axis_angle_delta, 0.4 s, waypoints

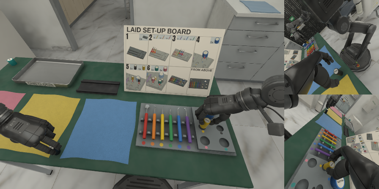R 340 -207 70, 0 0 -100, 17 98 0, 17, tips 15 29 124, 23 60 125, 6 61 125, -10 43 56, -22 42 51. L 194 341 75, 0 0 -100, 18 98 0, 58, tips 14 -10 125, 24 -83 125, 6 -83 125, -10 -40 66, -21 -39 60. Base. Head 6 49. Camera 90 8 517, 62 6 -78, 10 -100 0

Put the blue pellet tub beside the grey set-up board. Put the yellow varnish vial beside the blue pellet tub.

right position: 0.1 0.0 -0.2; rotation: 0.51 -0.54 -0.67 0.1; gripper: 0.2; thumb: 0.2 1.4 -0.4; index: -0.1 -0.7 -0.2; middle: 0.0 -0.7 -0.3; ring: 0.0 -0.1 0.0; little: 0.1 -0.1 0.0
left position: 0.0 0.1 -0.4; rotation: 0.94 0.34 -0.07 0.3; index: 0.0 0.0 0.0; middle: 0.0 0.0 0.0; ring: 0.0 0.0 0.0; little: 0.1 0.0 -0.1
base: 0.0 0.0 0.0
head: 0.1 -0.1
